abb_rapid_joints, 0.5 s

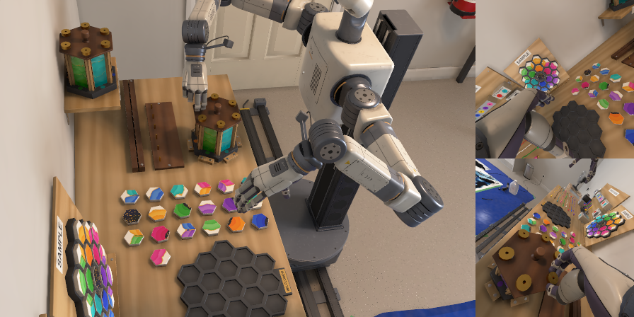R joints 95 33 -88 101 106 -59 -18, 494 4 162, -1 -1 -100, 10 99 -1, 18, tips 14 30 124, 23 64 125, 6 63 125, -9 40 62, -21 40 56. L joints 85 93 -49 105 92 -89 13, 429 499 308, 0 0 -100, -100 0 0, 96, tips 15 12 123, 21 -106 124, 4 -106 125, -13 -107 122, -28 -104 102. Torso joints 625. Base. Camera 723 1140 1197, -22 -64 -74, -97 21 11
T_ROB_R: MoveAbsJ [95.4,32.6,-87.9,101.2,106.2,-58.9,-17.7], vmax, fine, tool0;
T_ROB_R: g_MoveTo 17.9;
T_ROB_R: Set_thumb [14.0,30.3,123.9];
T_ROB_R: Set_index [23.5,63.8,124.8];
T_ROB_R: Set_middle [6.0,62.6,124.6];
T_ROB_R: Set_ring [-9.5,40.2,61.5];
T_ROB_R: Set_little [-20.6,39.7,55.6];
T_ROB_L: MoveAbsJ [85.1,93.1,-49.1,105.1,91.8,-88.5,12.8], vmax, fine, tool0;
T_ROB_L: g_MoveTo 96.0;
T_ROB_L: Set_thumb [15.1,12.0,123.1];
T_ROB_L: Set_index [21.1,-105.7,124.2];
T_ROB_L: Set_middle [4.0,-106.2,125.3];
T_ROB_L: Set_ring [-12.5,-106.9,121.5];
T_ROB_L: Set_little [-28.1,-104.4,102.2];
Set_torso [624.6];
Set_base [0.0,0.0,0.0];

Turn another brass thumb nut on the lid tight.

T_ROB_R: MoveAbsJ [108.2,30.2,-100.5,115.8,72.1,-60.4,60.3], vmax, fine, tool0;
T_ROB_R: g_MoveTo 3.3;
T_ROB_R: Set_thumb [17.1,35.1,122.9];
T_ROB_R: Set_index [23.5,59.7,123.9];
T_ROB_R: Set_middle [6.1,59.4,124.0];
T_ROB_R: Set_ring [-10.4,41.0,57.3];
T_ROB_R: Set_little [-20.8,40.4,52.6];
T_ROB_L: MoveAbsJ [85.1,93.1,-49.1,105.1,91.8,-88.7,12.8], vmax, fine, tool0;
